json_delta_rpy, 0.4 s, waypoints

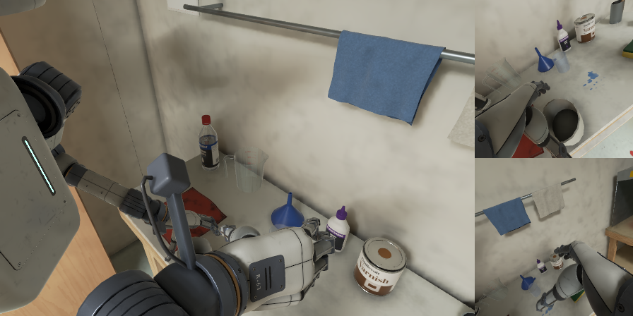R 437 -24 1356, 0 80 -59, 100 3 3, 96, tips 15 -12 123, 21 106 124, 4 106 125, -13 107 122, -28 104 102. L 254 228 978, 14 -17 -98, -81 -59 -1, 96, tips 15 30 112, 21 -121 115, 4 -121 116, -13 -122 113, -29 -119 90. Camera 408 -276 1659, -4 80 -59, 100 3 -2

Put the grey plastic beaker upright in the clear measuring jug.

{"right": {"position": {"x": 0.1, "y": -0.1, "z": 0.0}}, "left": {"position": {"x": -0.6, "y": -0.6, "z": -18.9}, "rotation": {"roll": 0.0, "pitch": 0.0, "yaw": 0.1}, "thumb": {"thumb_x": 0.0, "thumb_y": -5.4, "thumb_z": 3.3}, "index": {"index_x": 0.0, "index_y": 3.2, "index_z": 1.4}, "middle": {"middle_x": 0.0, "middle_y": 2.7, "middle_z": 1.9}, "ring": {"ring_x": 0.0, "ring_y": 2.2, "ring_z": 1.8}, "little": {"little_x": 1.1, "little_y": 3.0, "little_z": 2.8}}}
